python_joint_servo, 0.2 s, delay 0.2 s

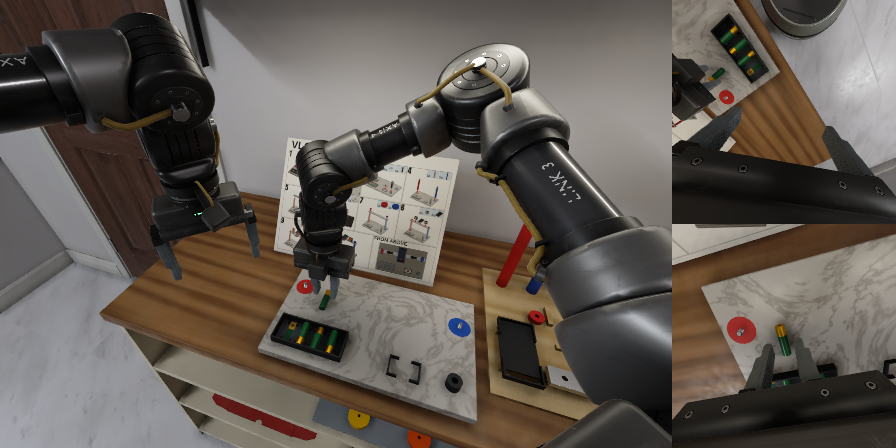R joints 111 21 -126 102 -59 13 32, 527 -192 61, 0 0 -100, -68 -73 1, 28. L joints 117 -4 -101 76 -84 29 169, 527 -7 225, 0 0 -100, 0 100 0, 110. Torso joints 619. Base. Head -24 38. Camera 129 -36 568, 72 -33 -61, -41 -91 0
right.servo_j([1.932, 0.362, -2.199, 1.783, -1.026, 0.235, 0.553])
right.gripper.move(0.028)
left.servo_j([2.036, -0.066, -1.767, 1.332, -1.466, 0.504, 2.950])
left.gripper.move(0.110)
torso.move(0.619)
base.move(0.000, 0.000, 0.000)
head.move(-0.426, 0.658)

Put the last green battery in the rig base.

right.servo_j([1.883, 0.353, -2.215, 1.774, -1.000, 0.178, 0.542])
left.servo_j([2.036, -0.065, -1.766, 1.335, -1.466, 0.503, 2.951])
